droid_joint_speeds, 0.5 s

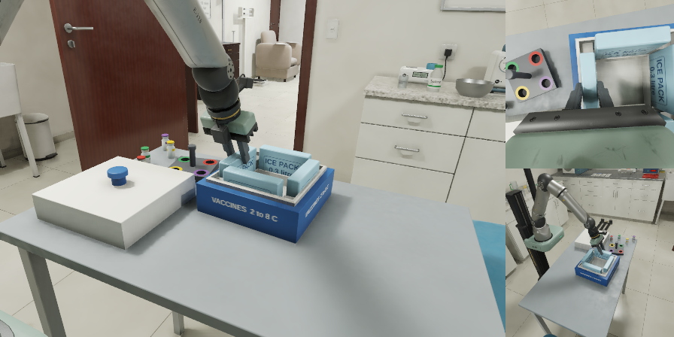R joints 13 29 9 106 -12 20 9, 627 -58 900, 42 -4 -91, -8 -100 1, 28. Torso joints 467. Camera -23 -378 1190, 84 37 -40, 41 -91 3

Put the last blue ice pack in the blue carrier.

[0.00, 0.01, 0.00, 0.00, 0.00, -0.01, 0.00, 0.60, 0.000]
